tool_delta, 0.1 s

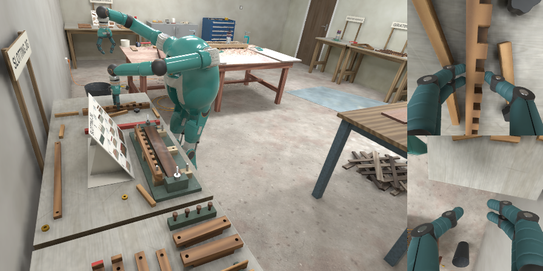R -618 398 1704, 1 100 -1, -78 0 -63, 38, tips 0 -28 145, 12 27 147, -12 27 147. L -505 684 1470, -1 100 2, 43 2 -90, 26, tips 0 22 146, 12 -21 147, -12 -21 147. Base. Camera 721, 4 51 86, 100 -8 0

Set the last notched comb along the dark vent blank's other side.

R500500500t500500500i500500500m500500500 L500500500500500500483t500475489i500520492m500518493 B500500500
